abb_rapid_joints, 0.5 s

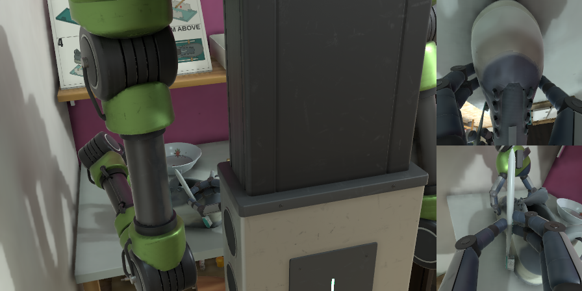R joints -30 -25 122 63 -70 13, 343 102 864, 57 78 -25, 81 -50 29, 4, tips 0 -10 145, 12 12 146, -12 9 145. L joints 16 -11 123 40 -79 157, 437 199 810, 2 -37 -93, 95 -30 14, 82, tips 0 49 145, 12 -53 146, -12 -47 146. Torso joints 547. Base. Camera -625 241 1458, 89 -19 -42, -23 -97 -5
T_ROB_R: MoveAbsJ [-30.3,-24.6,122.0,63.2,-69.9,13.0], vmax, fine, tool0;
T_ROB_R: g_MoveTo 4.0;
T_ROB_R: Set_thumb [0.0,-10.3,145.2];
T_ROB_R: Set_index [11.5,12.1,145.6];
T_ROB_R: Set_middle [-11.5,9.4,145.0];
T_ROB_L: MoveAbsJ [15.9,-11.0,123.2,39.7,-78.6,157.0], vmax, fine, tool0;
T_ROB_L: g_MoveTo 81.9;
T_ROB_L: Set_thumb [0.0,48.9,145.2];
T_ROB_L: Set_index [11.5,-52.9,146.4];
T_ROB_L: Set_middle [-11.5,-47.4,146.4];
Set_torso [547.3];
Set_base [0.0,0.0,0.0];

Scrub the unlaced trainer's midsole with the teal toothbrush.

T_ROB_R: MoveAbsJ [-44.5,-22.4,120.8,50.0,-49.0,30.2], vmax, fine, tool0;
T_ROB_R: g_MoveTo 0.0;
T_ROB_R: Set_thumb [0.0,10.5,134.3];
T_ROB_R: Set_index [11.5,-4.6,137.9];
T_ROB_R: Set_middle [-11.5,-1.8,140.0];
T_ROB_L: MoveAbsJ [16.1,-10.9,123.2,40.2,-79.2,156.0], vmax, fine, tool0;
T_ROB_L: g_MoveTo 67.4;
T_ROB_L: Set_thumb [0.0,22.7,142.2];
T_ROB_L: Set_index [11.5,-35.1,145.9];
T_ROB_L: Set_middle [-11.5,-26.7,144.6];
